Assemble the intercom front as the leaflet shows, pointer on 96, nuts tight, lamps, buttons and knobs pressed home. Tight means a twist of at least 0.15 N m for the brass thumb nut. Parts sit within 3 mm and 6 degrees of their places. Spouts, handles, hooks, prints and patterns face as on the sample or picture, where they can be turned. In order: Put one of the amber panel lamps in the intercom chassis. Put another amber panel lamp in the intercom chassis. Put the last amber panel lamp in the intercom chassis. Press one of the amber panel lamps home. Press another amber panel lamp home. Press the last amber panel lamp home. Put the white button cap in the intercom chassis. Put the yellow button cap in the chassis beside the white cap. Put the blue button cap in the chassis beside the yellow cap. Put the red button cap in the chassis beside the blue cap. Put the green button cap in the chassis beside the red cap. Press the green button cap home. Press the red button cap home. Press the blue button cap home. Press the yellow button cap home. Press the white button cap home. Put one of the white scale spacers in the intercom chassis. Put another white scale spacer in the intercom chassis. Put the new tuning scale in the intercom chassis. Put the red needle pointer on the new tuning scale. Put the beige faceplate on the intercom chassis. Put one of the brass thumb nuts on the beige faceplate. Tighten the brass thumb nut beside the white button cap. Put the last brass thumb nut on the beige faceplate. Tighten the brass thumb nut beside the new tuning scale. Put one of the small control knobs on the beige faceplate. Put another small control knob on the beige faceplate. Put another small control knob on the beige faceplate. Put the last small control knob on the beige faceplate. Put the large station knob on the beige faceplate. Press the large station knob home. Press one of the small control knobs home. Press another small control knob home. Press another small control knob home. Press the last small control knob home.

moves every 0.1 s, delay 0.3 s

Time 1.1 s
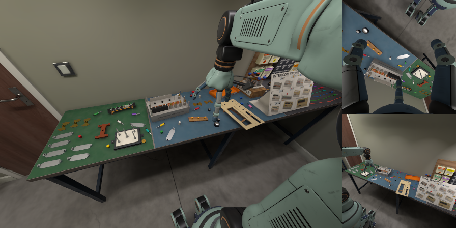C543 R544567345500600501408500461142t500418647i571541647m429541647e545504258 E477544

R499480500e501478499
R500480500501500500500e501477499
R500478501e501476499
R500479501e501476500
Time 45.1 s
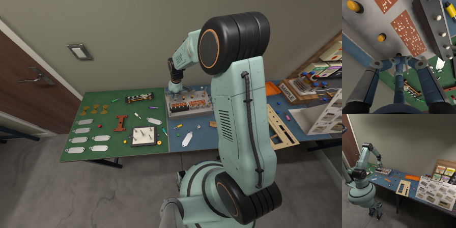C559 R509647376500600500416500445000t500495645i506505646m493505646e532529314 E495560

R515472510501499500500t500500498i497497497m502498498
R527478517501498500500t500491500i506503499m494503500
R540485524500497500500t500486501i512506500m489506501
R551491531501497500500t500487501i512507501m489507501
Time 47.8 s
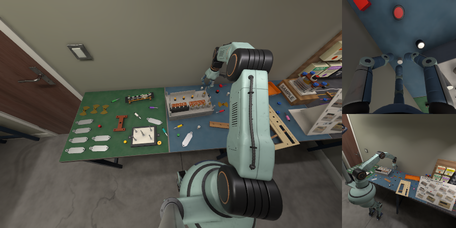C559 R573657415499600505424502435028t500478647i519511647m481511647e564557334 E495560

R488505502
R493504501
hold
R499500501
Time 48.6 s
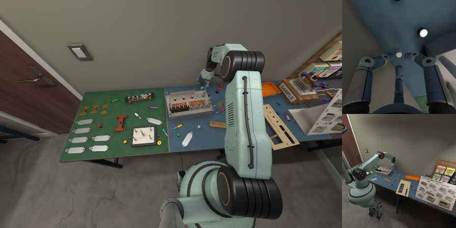C559 R566659417499600505424502435028t500478647i519511647m481511647e560559336 E495560

hold
R500505500
R500510500
R499515500
R499517501
R500513501
R500508500
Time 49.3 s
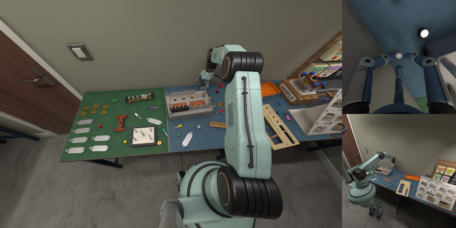C559 R566661417499600505424502435028t500478647i519511647m481511647e560560336 E495560

hold
hold
R500500500
hold
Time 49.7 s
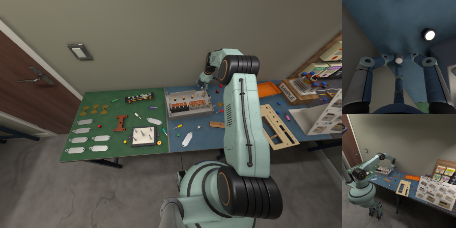C559 R566667417499600505424502435028t500478647i519511647m481511647e560564337 E495560

Rt500505500i496497500m504497500
hold
Rt500505500i495497500m504497500
Rt500505500i495497500m505498500
Rt500505500i495497500m505498500
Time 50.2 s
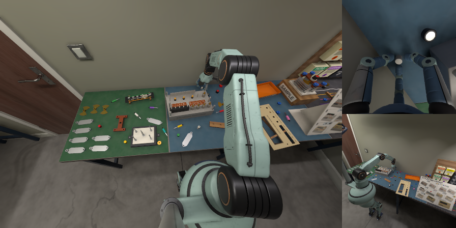C559 R566667417499600505424502435024t500481647i517510647m483510647e560564337 E495560

Rt500502499i496498498m503498498
Rt500507496i491495494m509494494
Rt500511494i485492491m515491491
Rt500513493i484491490m516491490
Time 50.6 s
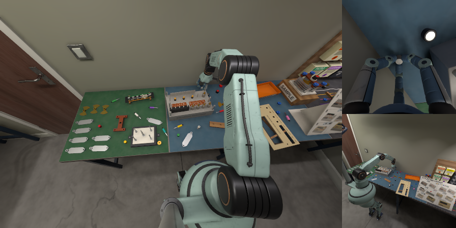C559 R566667417499600505424502435014t500485647i513507647m487508647e560564337 E495560

Rm516491490
hold
hold
hold
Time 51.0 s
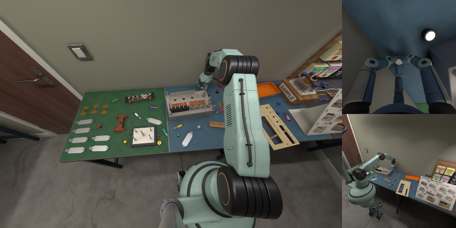C559 R566667417499600505424502435011t500487646i511506646m488507646e560564337 E495560

hold
R500498500
R500494500
R500487500
R500476500
R500464500
R499454499
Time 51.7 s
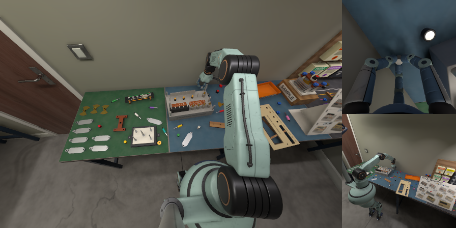C559 R566666417499600505424502435011t500487646i511506646m488507646e560563337 E495560

R496449496500499500500
R488452488500498499500
R479460479499497499500
R469475468499496500500
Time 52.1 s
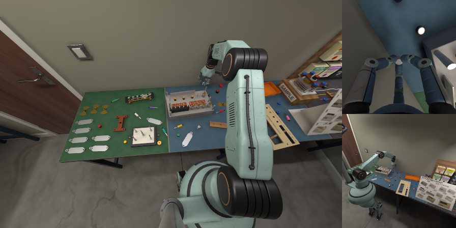C559 R565651417499600505424503435011t500487646i511506646m488507646e560554334 E495560

R461486459499495500500
R456493454499494500500
R454496452499494500500
R454497451499494500500
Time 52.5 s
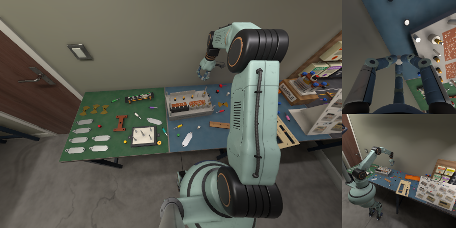C559 R557634408499600505427503431011t500487646i511506646m488507646e555538325 E495560

R453497451499494500500
R453497451498494500500
R454498452498494500500
R454498453499494500500
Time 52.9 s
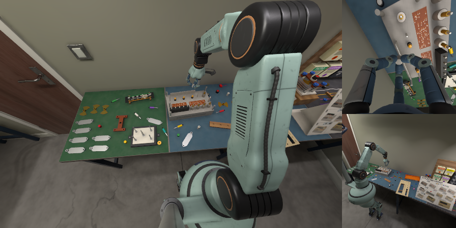C559 R537632387499600505434503425011t500487646i511506646m488507646e546523311 E495560

R457499455499494500500
R465501463499495501500
R473503472499496501500
R484504484
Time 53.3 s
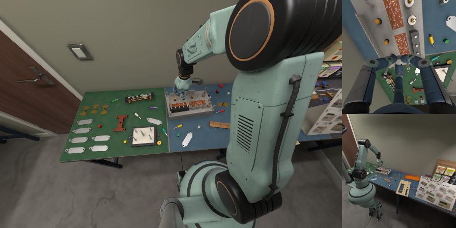C559 R518631368500600504440503420011t500487646i511506646m488507646e538514299 E495560

R492504492
hold
R499501500
hold
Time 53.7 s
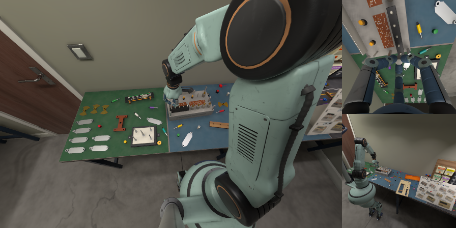C559 R504632352499600503446502416011t500487646i511506646m488507646e534512293 E495560

hold
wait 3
R500504500
R500509500
R501513501
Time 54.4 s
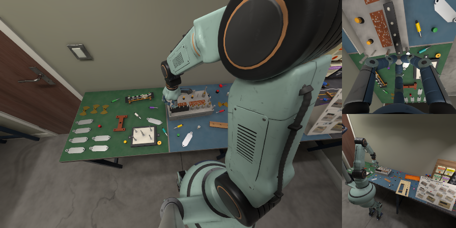C559 R503632352499600503446502416011t500487646i511506646m488507646e534512293 E495560

R501515501
R500514500
R500511499
R500507500
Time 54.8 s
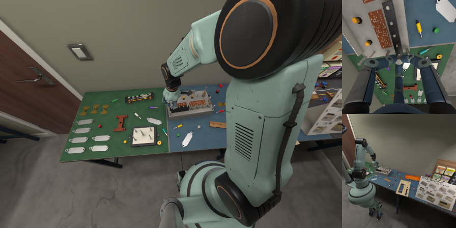C559 R503636352499600503446502416011t500487646i511506646m488507646e533513295 E495560

R500504500
R500502500
hold
hold
